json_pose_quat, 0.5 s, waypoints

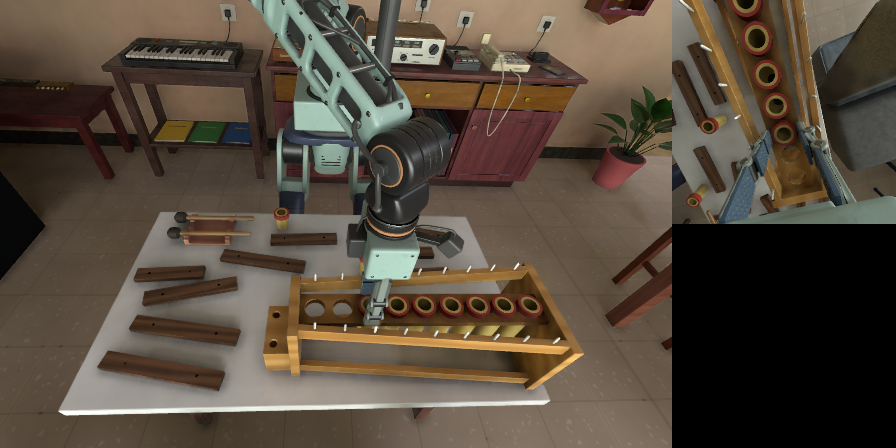R 597 50 913, 0 -1 -100, 100 0 0, 45. Base. Camera 882 -42 1376, -71 6 -71, 3 100 5
{"arm": {"position": [0.597, 0.050, 0.913], "rotation": [0.002, 0.706, 0.708, -0.002], "gripper": 0.045}, "base": [0.000, 0.000, 0.000]}

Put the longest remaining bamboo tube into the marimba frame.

{"arm": {"position": [0.591, 0.052, 0.978], "rotation": [0.002, 0.707, 0.707, -0.002], "gripper": 0.060}}
